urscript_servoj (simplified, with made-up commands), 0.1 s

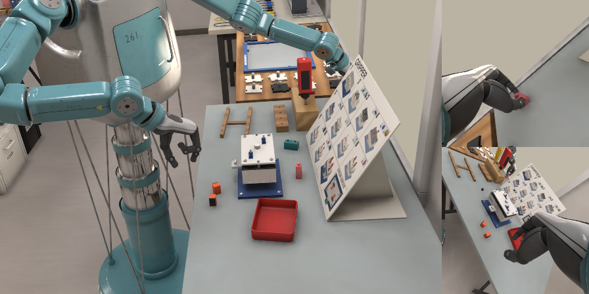R joints 44 68 -56 115 79 -49 -16, 410 -247 992, 0 0 -100, 57 82 0, 17, tips 15 24 124, 15 69 125, 7 44 74. L joints 44 34 -33 40 28 -41 33, 584 492 840, 0 0 -100, -87 -50 0, 3, tips 15 -34 124, 16 -61 125, 6 -44 72. Torso joints 411. Base. Camera 1039 -1012 1599, -49 71 -51, 85 52 -9
right: servoj([0.7657, 1.1858, -0.9772, 2.0149, 1.3753, -0.8619, -0.2792])
right: rq_move(209)
right: set_thumb([0.015, 0.024, 0.124])
right: set_index([0.015, 0.069, 0.125])
right: set_middle([0.007, 0.044, 0.074])
left: servoj([0.7729, 0.5885, -0.5728, 0.6959, 0.4804, -0.7122, 0.5710])
left: rq_move(246)
left: set_thumb([0.015, -0.034, 0.124])
left: set_index([0.016, -0.061, 0.125])
left: set_middle([0.006, -0.044, 0.072])
set_torso([0.411])
set_base([0.000, 0.000, 0.0000])

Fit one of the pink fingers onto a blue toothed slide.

right: rq_move(208)
left: rq_move(255)
left: set_thumb([0.016, -0.039, 0.123])
left: set_index([0.017, -0.054, 0.124])
left: set_middle([0.006, -0.044, 0.069])
